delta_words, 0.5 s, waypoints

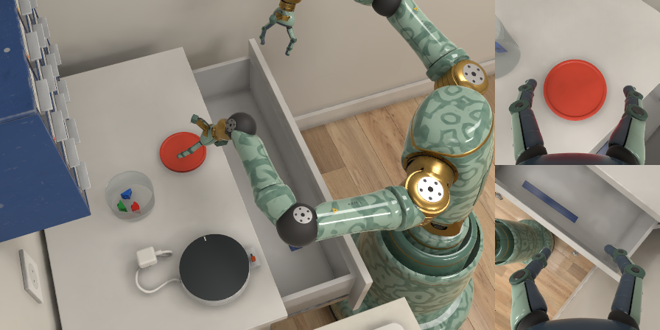R 67 1029 971, -24 89 -40, -86 0 51, 58, tips 0 -35 97, 0 34 97. L -140 1101 747, -73 64 26, 34 0 94, 83, tips 0 55 93, 0 -49 96. Camera 1357, 0 85 52, 100 0 0

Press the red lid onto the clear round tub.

R right 0 tipaway 0 open 1t500500501i500500500 L left 17 down 44 away 6 tipaway 0t500510493i500484490
